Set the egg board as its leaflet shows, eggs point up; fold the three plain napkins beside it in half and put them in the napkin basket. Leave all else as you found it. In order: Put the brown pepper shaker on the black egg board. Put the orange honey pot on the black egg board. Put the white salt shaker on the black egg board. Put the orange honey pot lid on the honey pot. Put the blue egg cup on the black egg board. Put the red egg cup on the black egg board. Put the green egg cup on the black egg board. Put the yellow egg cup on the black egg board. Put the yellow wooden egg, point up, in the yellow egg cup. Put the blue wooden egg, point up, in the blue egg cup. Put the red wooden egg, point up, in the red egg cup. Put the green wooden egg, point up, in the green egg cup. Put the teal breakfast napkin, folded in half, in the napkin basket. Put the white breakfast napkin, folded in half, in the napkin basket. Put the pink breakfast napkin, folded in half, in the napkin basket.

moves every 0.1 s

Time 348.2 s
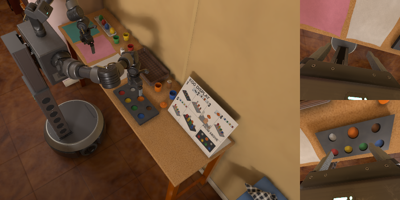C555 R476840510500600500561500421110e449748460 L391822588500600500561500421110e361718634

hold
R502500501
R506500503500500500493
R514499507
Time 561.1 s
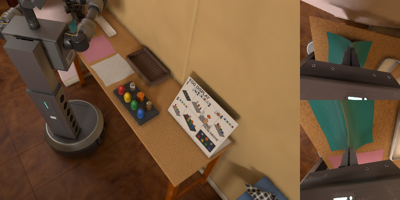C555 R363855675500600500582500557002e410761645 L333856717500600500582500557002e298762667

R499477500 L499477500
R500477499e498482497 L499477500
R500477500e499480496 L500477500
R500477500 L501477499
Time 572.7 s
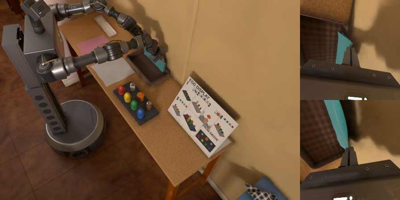C555 R523838575537589526573454551002e445764521 L493838617537589526573454551002e416757624

hold
hold
L500500500
hold
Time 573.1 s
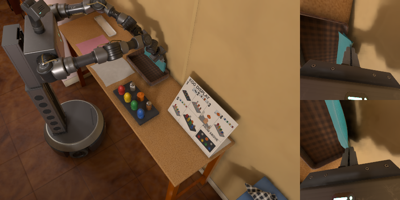C555 R523838575537589526573454551002e445764521 L494838617537589526573454551002e416757624

hold
hold
hold
hold
hold
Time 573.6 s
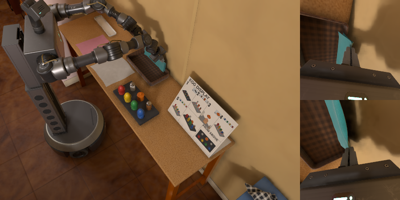C555 R523838575537589526573454551002e445764521 L494838617537589526573454551002e416757624

R499502500 L500501500
R499504500 L499503499
R498506498499500501500 L497506498499499501500
R496507497 L496508497
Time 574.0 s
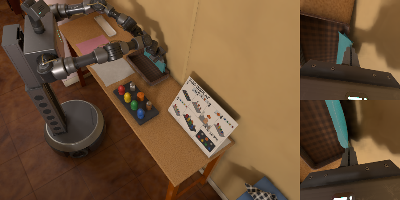C555 R522840574537590526573455552002e445764521 L493840616536590526573456552002e416757624

R494508496499500502500 L494508496499500502500
R492508494499500502500 L492507494499501503500
R489507493498500503500 L490506493498500503500
R489505492498500503500 L489506492498500503500
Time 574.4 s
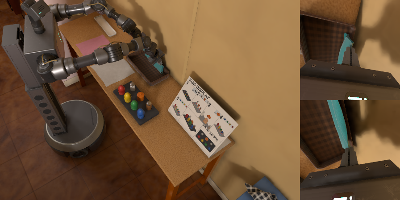C555 R519843572534591524574458553002e446764519 L490843614534591524574459553002e416758624

R489505492498500503500 L489506493498500503500
R490506493498500503500 L489506493498500503500
R490507493498500503500 L490507493498500503500
R490508493498500503500 L491508494498500503500
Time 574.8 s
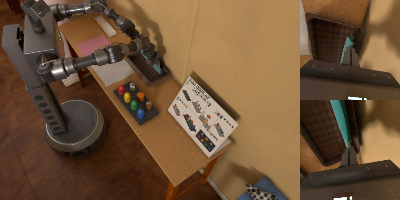C555 R515846569530593521576463554002e447763516 L486846611530593521576464554002e416759625

R490509494498500504500 L491509494498500503500
R491509494497500504500 L490509493497500503500
R491509494497500503500 L490509494497500503500
R491509494497500503500 L491509494498500503500
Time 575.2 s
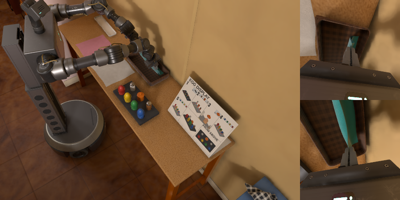C555 R511850566525595517578470555002e447764515 L481850608525595517578470555002e416761626

R491509494498500504500 L491509494498500504500
R491509494498500504500 L491509493497500504500
R491510493497500503500 L492510494497500504500
R491510495497500503500e501509500 L492510495498500504500
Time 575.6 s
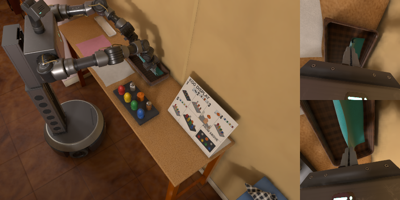C555 R507854563520597514579476556002e447765515 L478854605519597514579476556002e416763626

R492510495498500504500 L491510495498500503500
R493510494498500504500 L492510494497500503500
R492511495497500504500 L493510495497500504500
R493511496497500504500 L493511495497500504500
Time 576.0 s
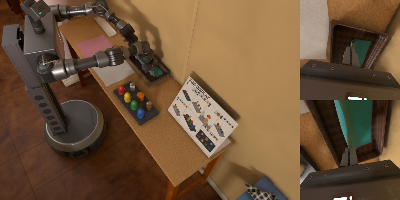C555 R504859561514598510580483557002e447769516 L474859603514598510580483557002e417766626

R494511496497500503500 L493512495498500503500
R494511496498500503500 L494512496498500503500
R494511496498500503500 L495511496498500503500
R495510496498500503500 L495510497498500503500
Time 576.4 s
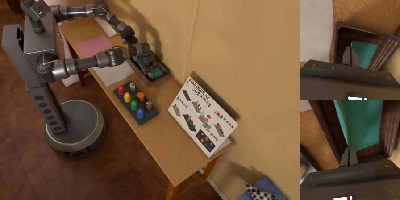C555 R501864559510599507581488557002e447773519 L472864601510599507581488557002e417770626

R496509498498500502500 L496509498498500503500
R497507499499500502500 L497506499
R498505499499500501500e498510504 L498504499499500501500
R499503498499500501500 L499503499
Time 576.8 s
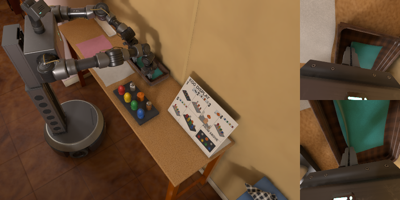C555 R500867559508600505581491557002e446776521 L471866600507600505581491558002e417772625

hold
hold
hold
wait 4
R500499500500500500507 L499500500500500500507
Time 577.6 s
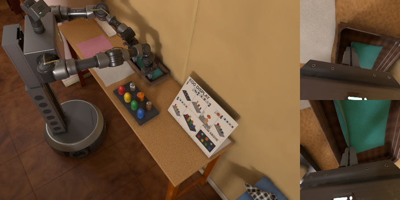C555 R500867559507600505581492558002e446777522 L471867600507600505581491558002e417772625

R500499500500500500514 L499500500500500500514
hold
hold
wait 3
L500499500
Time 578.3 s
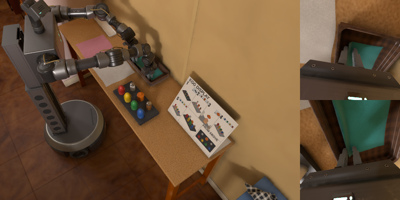C555 R500867559507600505581492558016e446777522 L471867600507600505581491558016e417772625

R499498500 L500497500
R499495500 L500495500500500501500
R500492500 L499492500499500501500
R499491499499500501500 L499490499499500501500
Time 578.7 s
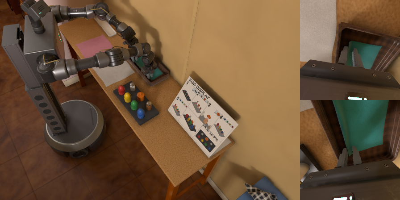C555 R500864558507600505581492558016e446776522 L471864600506600504581492558016e417771625

R498488499 L499488499499500501500
R498486500499500501504 L499486498499500501504
R499482498499500502500 L498482499499500502500
R499478499498500503510 L498478499499500503510
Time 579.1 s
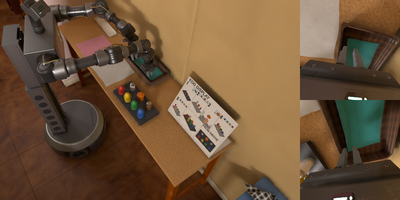C555 R500858558504600503581495558024e446772523 L470857600504600503582495558026e417767626

R499474500498500503500 L499475500498500503500
R499472501498500503506 L500473500498500503506
R500473499 L500472501498500502500
R500474500499500501504 L500474499499500501504
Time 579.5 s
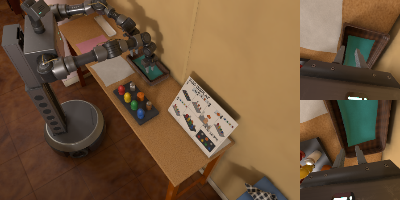C555 R500846558501600501582499558036e443767528 L470846600501600500582500558036e416760625

R500479499499500501500 L500479500
R499483500500500501504 L500483500500500501504
R499488500500500500500 L499488501
R500492500 L500492500
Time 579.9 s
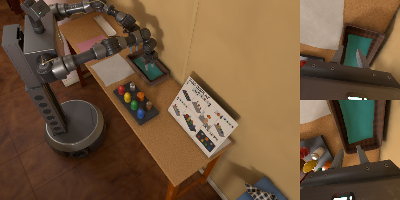C555 R499839558500600500582500558040e442763529 L470839600500600500582500558040e415755625

R500496500 L500496499
hold
hold
hold
hold
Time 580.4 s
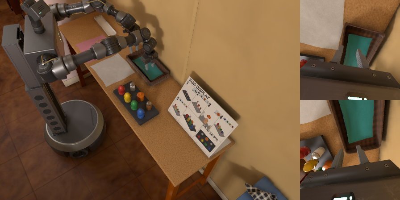C555 R499839558500600500582500558040e442762530 L470839600500600500582500558040e415755624

R495502500 L495501500
R490503500 L490502501
R481504500 L481504501
R473506501 L472506501
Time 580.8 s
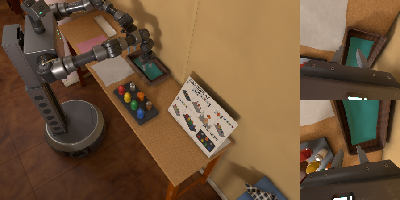C555 R495840558500600500582500558040e444760523 L466840600500600500582500558040e414754630

R466506502e508489466 L465508502e493492531
R461508502500499500503e506490470 L461509502500500500503e491491530
R459509502e505495475 L459509502500499500500e492497528
R458510502500500501504e504500479 L458509502e493502527
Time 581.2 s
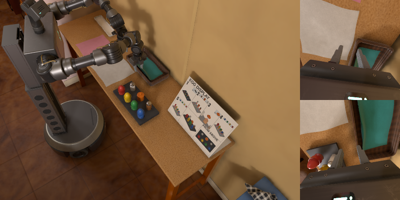C555 R477844559501600500581499558044e447756510 L447844600500600500581500559043e411752643

R459510501500500501500 L458510502e493503525
R460510501 L459510502
R459510502500499501500e501501494 L459510502
R459510502e500498497 L459510502500500500503
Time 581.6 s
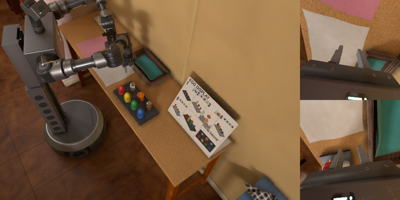C555 R462848560501600500581499559044e448757504 L432848601500600500581500559043e408754652

R461512502e500499500 L460512502
R464515502 L463514502
R470521502 L470520502
R477526501 L477526502
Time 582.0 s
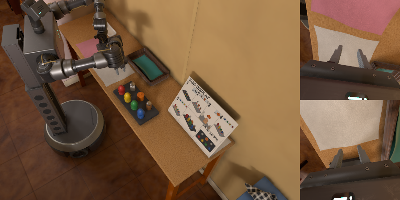C555 R446856560500600500581500559044e449759505 L415856602501600500581499559046e408758656

R486527501 L486527501
R493525501 L492525501
R497521500 L497521501
R499516499 L499517500
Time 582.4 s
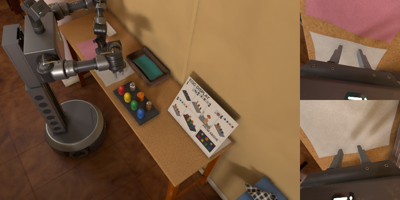C555 R443866560500600500581500559044e449768507 L412866602500600500581500559046e409768656

R500511500 L500511499
R500507500 L499507500
hold
hold
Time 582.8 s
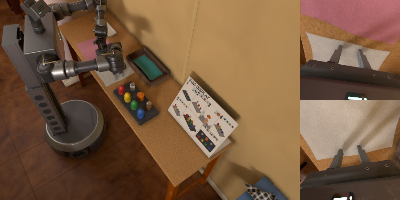C555 R443869560500600500581500559044e449770508 L412869602500600500581500559046e409771655

hold
R500500500
R500501500 L500501500
R500502500 L500503500
R500503500 L500503500
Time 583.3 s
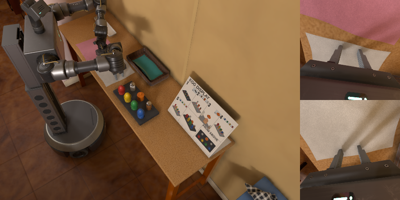C555 R443869560500600500581500559044e449771508 L412870602500600500581500559046e409771655

R500503500 L500503500
R500502500 L500503499
R500502500500500500495 L500502499500500500492
R500503500
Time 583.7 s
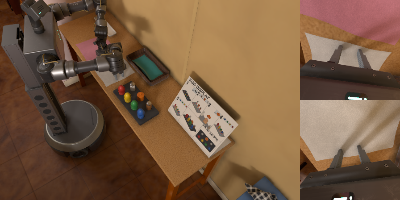C555 R443870560500600500581500559044e449771508 L412870602500600500581500559046e409772655

L500503500
hold
hold
hold
R500503500500500500493 L501502500500500500494
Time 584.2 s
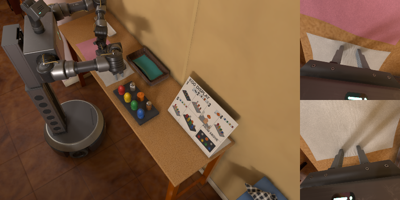C555 R443870560500600500581500559040e449771508 L412870602500600500581500559039e409772655

hold
hold
R501502500
R501502500500500500494 L501503500500500500494
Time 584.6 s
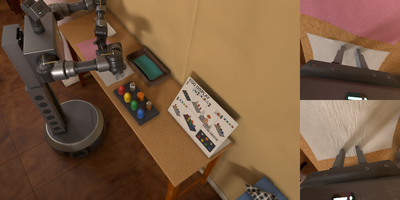C555 R443870560500600500581500559028e449771508 L412870602500600500581500559028e409772655

hold
hold
R501503500 L500502501
R501503500501500500493 L500502501500500500493
hold
